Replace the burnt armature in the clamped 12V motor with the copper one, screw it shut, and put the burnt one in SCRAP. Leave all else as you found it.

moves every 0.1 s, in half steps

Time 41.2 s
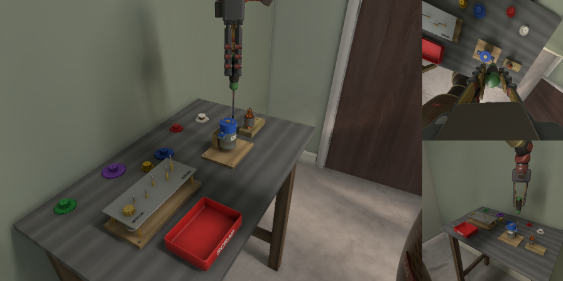C534 R509575448499600500522500598032e574463375

R501496498498620499500
R501496498500620500500
R503496500500620500500
R504496498500620500500
R504494498500620500500
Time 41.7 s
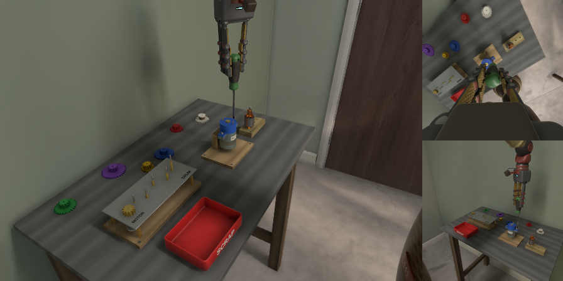C534 R509575448500600500595500531032e574463375

R503496497500620500500
R503496497500620500500
R503496497500620500500
R504496498500620500500
R504496498500616500500
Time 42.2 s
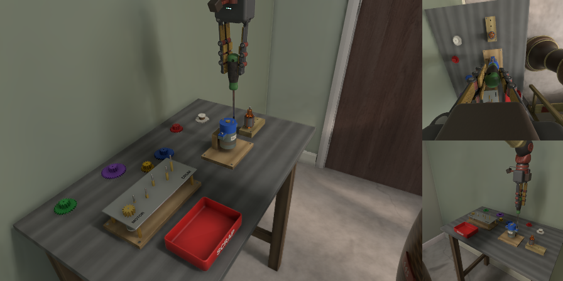C534 R510575448500600500575500433032e574463375

R503496497500598500500
R503498497500572500500
R503504497500540500500
R503508497500512500500
R501504496500480500500
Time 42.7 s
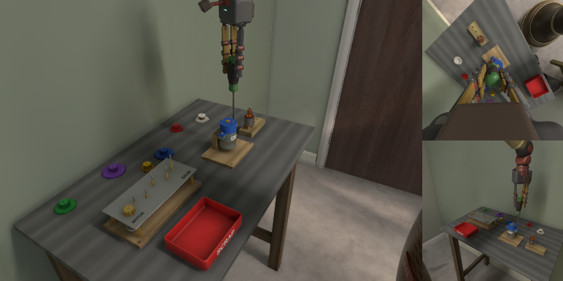C534 R510576448500600500540500408032e574464376

R501500498502450501500
R500498497502418501500
R500498497500394500500
R500498497500382500500
R500498497500380500500
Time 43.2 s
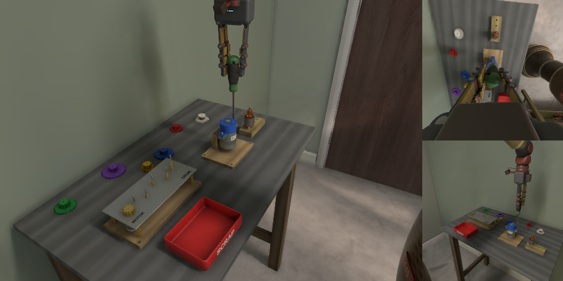C534 R509576448500600500590500457032e573464376

R500498497502380501500
R501498496502380501500
R501498496502380501500
R501498496502380501500
R500498497500378500500
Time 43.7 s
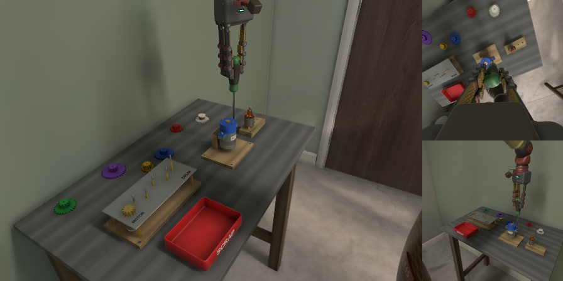C534 R509576448500600500583501556032e573464376

R500498497500378500500
R501498496502380501500
R504498495502380501500
R504498495502380501500
R503498497502380501500
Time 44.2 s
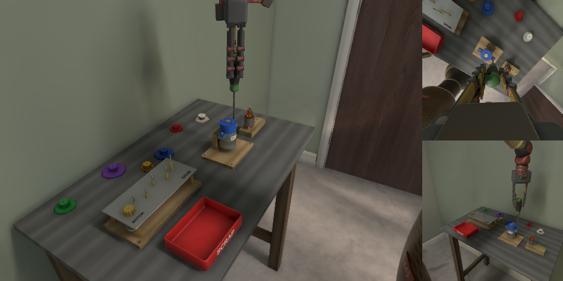C534 R509576447500600500483500599032e573464376

R503498497502380501500
R503498497502380501500
R503498497502380501500
R503498497502378501500
R504498498502378501500
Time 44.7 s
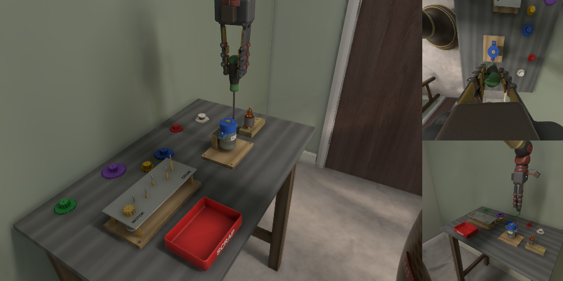C534 R510576447500600500406500535032e573464375

R504498498502380501500
R503498500502380501500
R501498498502388501500
R501498498500426500500
R503498497502468501500
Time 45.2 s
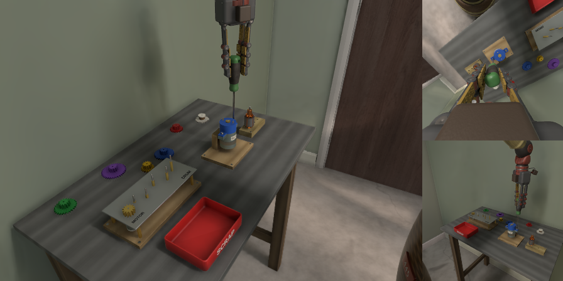C534 R510576448500600500411500455032e573464376

hold
hold
R501498498500502500500
hold
hold
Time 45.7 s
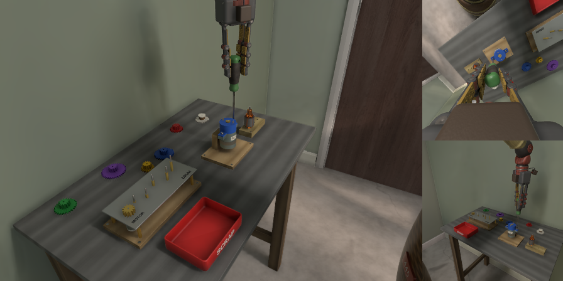C534 R510576448500600500412500452032e574464376

R501492496
R501486496502510501500
R501484496500542500500
R501488496500578500500
R501494496500600500500
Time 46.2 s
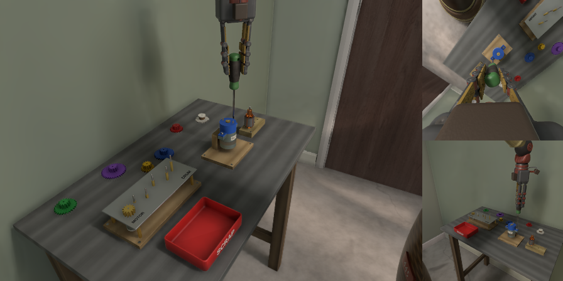C534 R510575447500600500401500486032e574463375

R498496496500604500500
R498496496500604500500
R500494497500604500500
R501496498500604500500
R501496498500600500500
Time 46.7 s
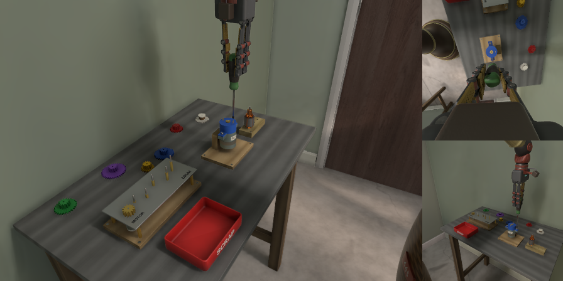C534 R510575447499600500428500569032e574463375

R498498499500586500500
R498498499500568500500
R500504497500540500500
R503508497500512500500
R504506495500478500500
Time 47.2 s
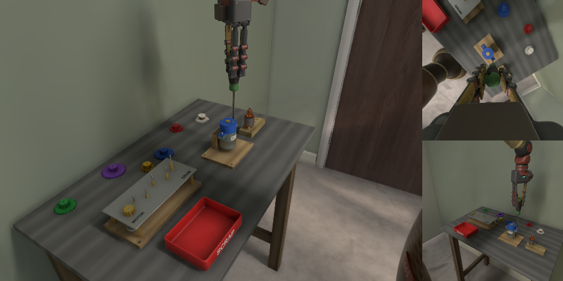C534 R509576447500600500459500591032e573464375

R503502497500454500500
R503498497502440501500
R503498497502438501500
R503498497502436501500
R503498497502440501500
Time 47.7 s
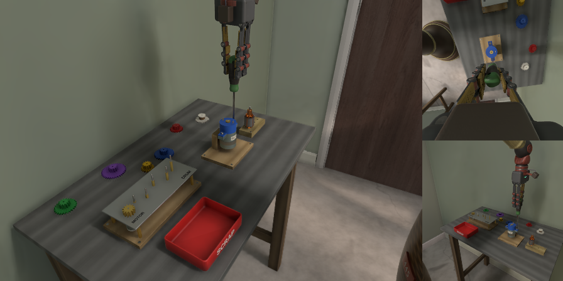C534 R510576447500600500423500564032e573464375

R503498497500460500500
hold
hold
R503498497502500501500
hold
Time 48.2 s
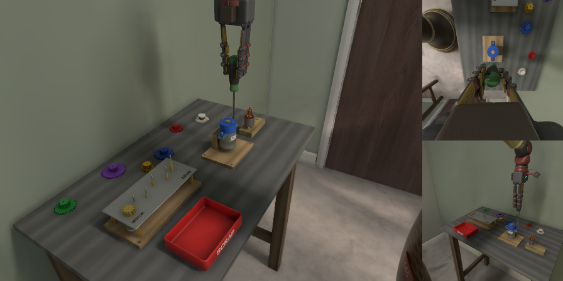C534 R510576447500600500413500549032e573464375

hold
hold
R500496497500506500500
R498492496500512500500
R498490496500520500500
R500486497502528501500
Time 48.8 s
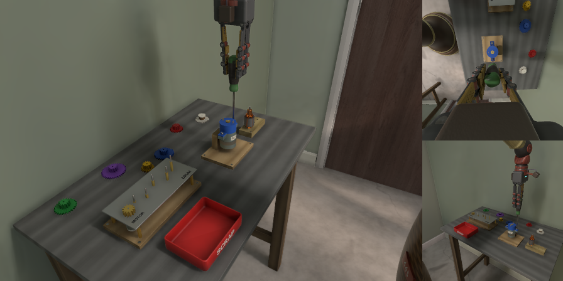C534 R509576447500600500417500556032e573464375

R500480497502550501500
R500474497500574503500
R500470497500596500500
R500468500498606499500
R497470497498612499500
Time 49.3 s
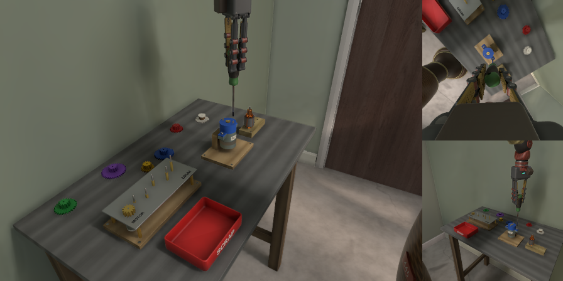C534 R509570447500600500469500595032e574462374

R495476493500614500500
R491482485500616500500
R489486478500616500500
R486492476500616500500
R485494475500614500500
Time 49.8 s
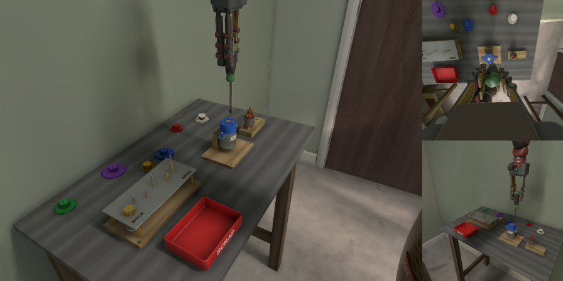C534 R506567444500600500563500578032e574460372

R486496473500616500500
R487496471500616500500
R487496471500616500500
R487496471499614502500
R489498473499612502500
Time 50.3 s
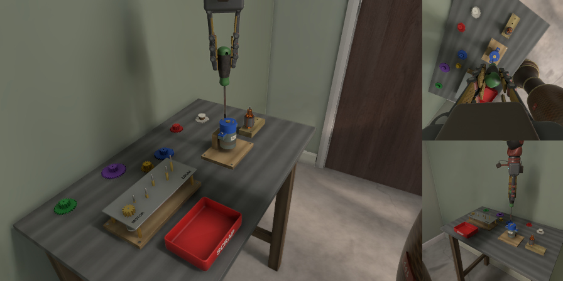C534 R502567438500600500599500489032e572459369

R492502475499608502500
R494510479500600500500
R498518483500590500500
R502522488500576500500
R504522495500560500500
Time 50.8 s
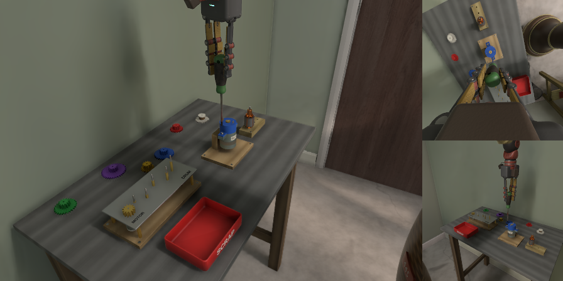C534 R501571434500600500559500420032e571460367

R503516497500542500500
R503510497500526500500
hold
R504498495500504500500
R503496497
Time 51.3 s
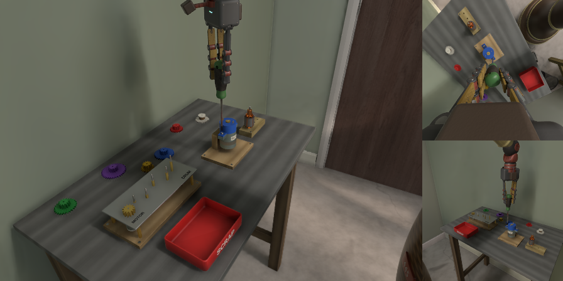C534 R501574434500600500541500409032e571461368

hold
hold
hold
R503500497
R501506496
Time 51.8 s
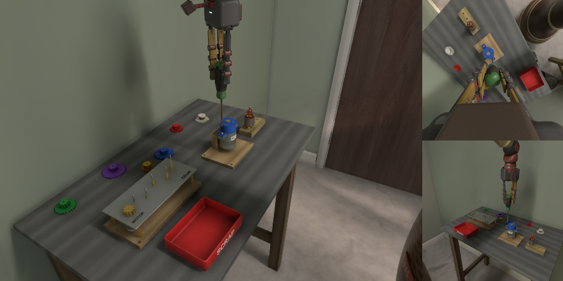C534 R501575434500600500541500409032e571461368

R501512496
R501512496500496500500
R501506498502476501500
R501502498502456501500
R501500498502442501500
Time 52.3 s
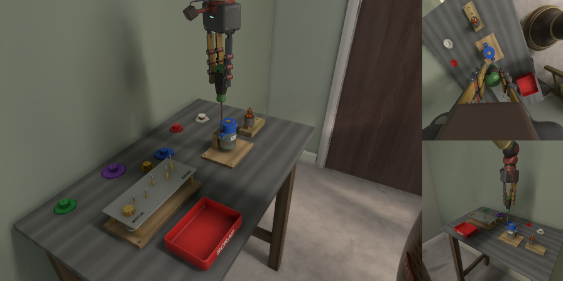C534 R501577433499600500558500418032e570462369

R501500498500440500500
R500500500500438500500
R498500499502440501500
R500500497502440501500
R500500497502440501500
